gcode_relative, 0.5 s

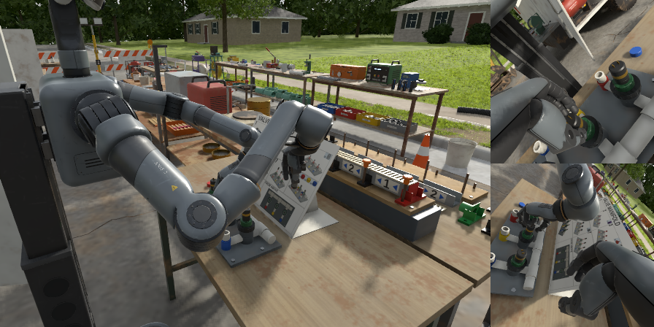R 524 -299 277, 0 0 -100, 42 91 0, 37, tips 16 20 123, 26 74 124, 6 74 125, -13 40 66. L 455 -45 135, 0 1 -100, 95 -32 0, 28, tips 21 -26 123, 26 -70 125, 6 -72 125, -13 -42 57. Base. Camera -14 -903 665, 49 78 -39, 85 -53 0

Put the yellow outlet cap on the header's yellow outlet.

T1 G91 G1 X0.0 Y0.0 Z0.0 A0.0 B0.0 C0.0 S37.6
T2 G91 G1 X-0.8 Y0.4 Z5.6 A-0.3 B-0.1 C23.4 S46.7
T2 M100 (thumb) -2.8 4.7 0.4
T2 M100 (index) 0.6 -3.7 0.0
T2 M100 (middle) 0.0 -0.6 0.1
T2 M100 (ring) 0.2 1.3 6.3
